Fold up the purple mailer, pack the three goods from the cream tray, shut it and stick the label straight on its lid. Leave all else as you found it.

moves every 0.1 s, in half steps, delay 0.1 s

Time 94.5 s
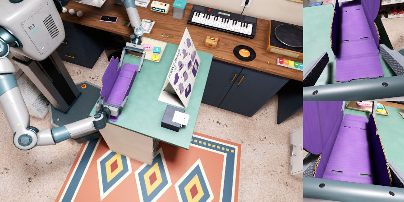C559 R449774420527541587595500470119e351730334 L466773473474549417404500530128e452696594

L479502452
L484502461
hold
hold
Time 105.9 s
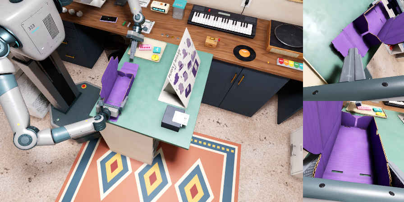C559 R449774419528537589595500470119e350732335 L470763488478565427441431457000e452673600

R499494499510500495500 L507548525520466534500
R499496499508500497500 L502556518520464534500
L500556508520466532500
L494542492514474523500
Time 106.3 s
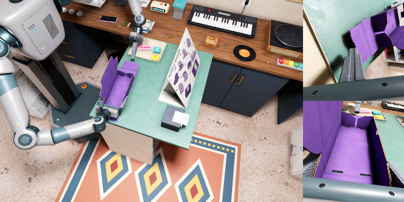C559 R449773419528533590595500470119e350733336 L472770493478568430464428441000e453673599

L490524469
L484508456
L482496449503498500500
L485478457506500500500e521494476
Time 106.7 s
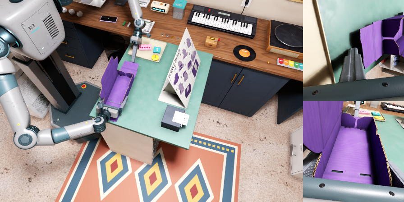C559 R449773419528533590595500470119e349733336 L471776490478570432479429433000e457674595

L485460465510500498514e514478488
R497500503499500499500 L488442468515500495510e512468489
R497500503496500502500 L485434465522500493509e519458482
R497502503493500502500 L485430457529500491500e529460467
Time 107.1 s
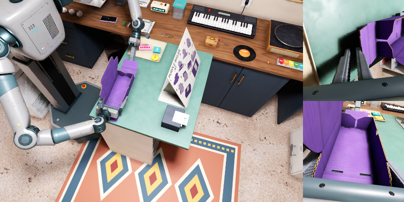C559 R449773419528533590595500470119e349733336 L469772484479573435478432430012e459672592

R497502503493500502500 L483430447535500488509e544464448
R499502501492500503500 L481434440536500487500e554464425
R499502501490500502500 L481442434537500485511e566456403
R500502500492500503500 L481456432533500487500e570454383
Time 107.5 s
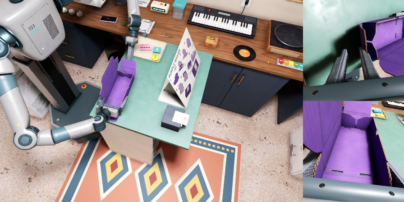C559 R449774419528536589595500470119e350732335 L467761477482584448475445420029e464666586

R499504501490500502500 L479472430531500490508
L479486430526500492500
L477496433524500492504
L478510437521500492500
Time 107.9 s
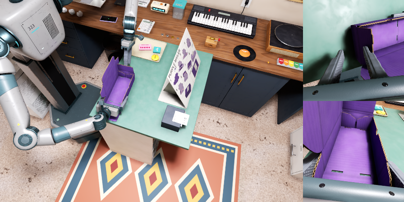C559 R449774420527540588595500470119e351730335 L464756466488592463472461412048e475659569

L479520443517500493500
L482530451512500495500
L484536461508500497500e521516420
L489538474507500498500e515518438
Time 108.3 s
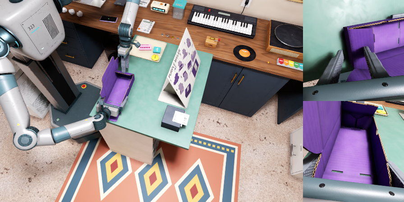C559 R449774419527540587595500470119e351730334 L461759457491596473471472409051e481658551

L492536482507500498497e513514447
L494532489518500495500e514502424
L495530493531500490491
L497536497539500487500
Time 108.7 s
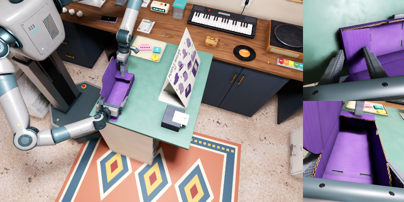C559 R449774419527541587595500470119e351730334 L460764454493597478471477407048e483660542

L499544501538500488493
R499498501500500500500 L499548507526500492500
R500498503 L501548511517500496500
L501546511517502496500
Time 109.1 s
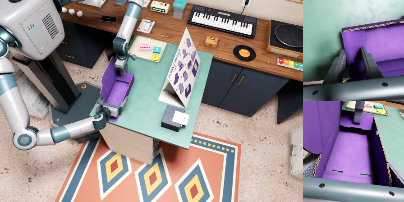C559 R449774419527541587595500470120e351730334 L460769454499600497470497405037e485659525

L501538511521500495500
L500524508519500493500
L499512504
R499498501
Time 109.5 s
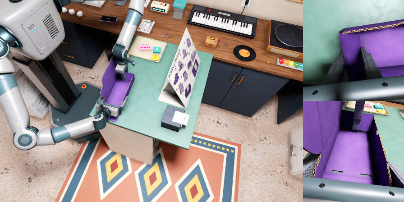C559 R449774419527541587595500470120e351730334 L460775455502600507470507405036e485662517

hold
hold
L499500504500502500493
L500500508
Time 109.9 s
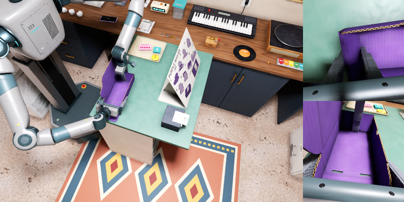C559 R449774419527541587595500470119e351730334 L460776456503599510470510405036e485662515

L500498508496500502500
L500498506493500502493e501500523
L500496506489500503500e502496534
L499494504489500503493
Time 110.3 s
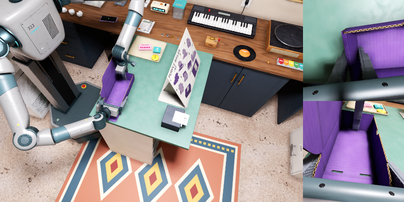C559 R449774419527541587595500470119e351730334 L460776457502600508470509405024e485663517

L500494506489500503500
L499494504489500503493
hold
L499496501496500502496
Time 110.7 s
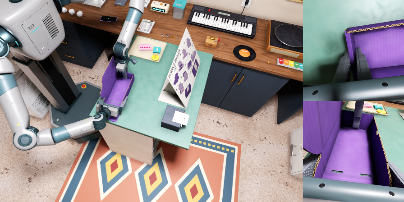C559 R449774419527540587595500470119e351730334 L461775457500600502470502405012e485662523

hold
L497498500499500501497
hold
hold
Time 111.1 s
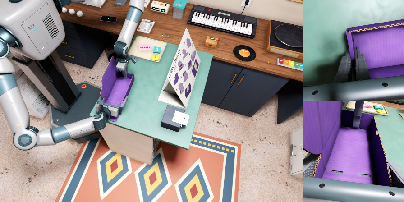C559 R449774419527540587595500470119e351730334 L461775457500600501470500405009e485662525

hold
L499504499
L499512499
L499516499
R500498503501500499515 L497520500
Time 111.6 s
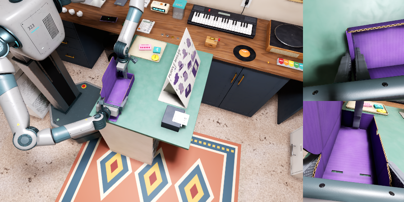C559 R449774419527541587595500470119e351729334 L461776457500600500470500405009e485663525

L497520500500500500500
hold
R499500501500500500500
R499500499 L499518501499500501505
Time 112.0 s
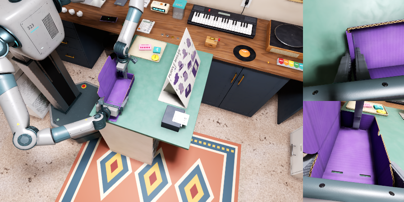C559 R449774419527540587595500470128e351730335 L461776457500600500470500405009e485663525

R492498476496500502500 L499514501
R485498451493500502500 L499506501
R478496426492500503500 L499504501500500500500
R471496412489500503500 L499502504
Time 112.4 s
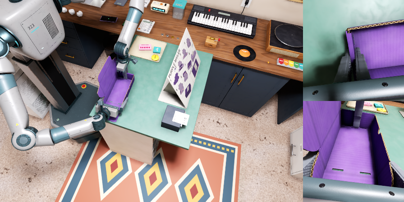C559 R448774416527543586595500470128e351729334 L461777457499600500470499405010e485664525

R471496412489500503500
R473496416486500504500
R478496437 L499502507
hold
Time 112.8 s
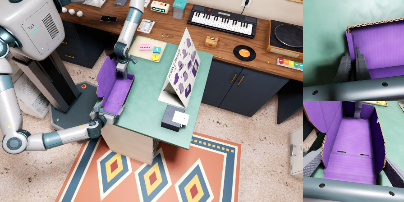C559 R444774403526548583595500470128e345724328 L461777457500600500470500405009e485664525

R495498488
hold
hold
hold
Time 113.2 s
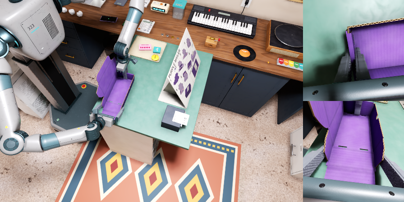C559 R443774400526550583595500470128e344722327 L461777457500600500470500405009e485664525

R499500501500500500460 L500502503500500500490
R499500501500500500460
R499500501500500500460
R499500501500500500460
